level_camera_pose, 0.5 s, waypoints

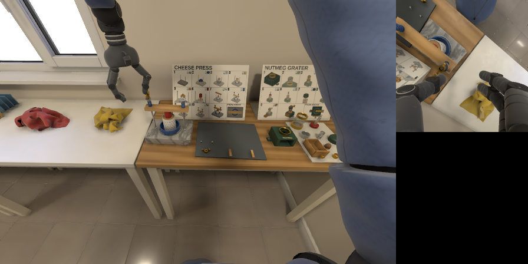R -268 288 556, 0 100 0, -84 0 -54, 70, tips 0 -46 176, 15 47 178, -15 47 178. Base. Head -6 42. Camera 1349, 0 68 74, 100 0 0
R433572389500600500416500446070t500500500i500500500m500500500 B500500500 E500500

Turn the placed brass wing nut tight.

R442572384500600500416500446073t500497501m500499500
